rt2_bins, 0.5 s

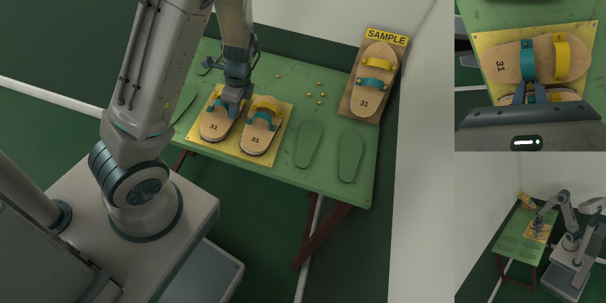R 429 -2 51, 0 0 -100, 98 22 0, 17. Base. Camera -94 -294 700, 50 29 -82, 55 -84 3

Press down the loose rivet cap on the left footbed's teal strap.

0 128 128 136 128 128 128 215 128 128 128
